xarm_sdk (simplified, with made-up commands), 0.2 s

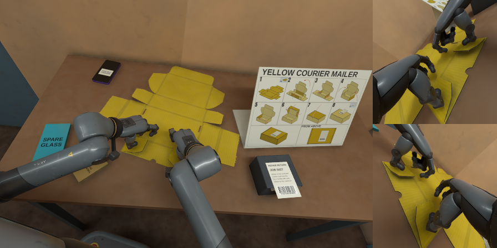R 488 -155 21, 18 11 -98, 82 53 21, 29, tips 18 15 108, 27 78 109, 6 44 75, -13 40 67. L 486 -26 19, 17 -11 -98, -81 55 -20, 29, tips 18 -15 108, 27 -78 109, 6 -44 75, -13 -40 66. Base. Camera 128 -215 654, 60 8 -80, 27 -96 11
right.set_servo_cartesian([487.5, -155.4, 21.2, 167.6, 0.1, 122.5])
right.set_gripper_position(257)
right.move_thumb(17.5, 15.3, 107.7)
right.move_index(26.8, 77.8, 109.2)
right.move_middle(5.6, 43.8, 74.9)
right.move_ring(-13.1, 40.3, 67.3)
left.set_servo_cartesian([485.6, -26.4, 18.8, -168.3, 0.1, -124.0])
left.set_gripper_position(257)
left.move_thumb(18.0, -15.1, 108.1)
left.move_index(26.8, -77.6, 109.1)
left.move_middle(5.6, -43.8, 74.8)
left.move_ring(-13.1, -40.2, 66.4)
base.move(0.0, 0.0, 0.0)

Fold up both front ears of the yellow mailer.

right.set_servo_cartesian([488.3, -175.2, 58.1, 167.6, 0.0, 123.0])
right.set_gripper_position(265)
right.move_thumb(17.2, 14.3, 107.7)
right.move_index(26.5, 77.9, 109.2)
right.move_middle(5.6, 43.8, 74.2)
right.move_ring(-13.1, 40.4, 66.5)
left.set_servo_cartesian([487.3, -6.7, 55.7, -167.8, 0.2, -124.0])
left.set_gripper_position(268)
left.move_thumb(18.6, -13.6, 108.5)
left.move_index(26.5, -77.6, 109.0)
left.move_middle(5.6, -43.7, 74.1)
left.move_ring(-13.1, -40.2, 66.3)
base.move(0.1, 0.0, 0.0)
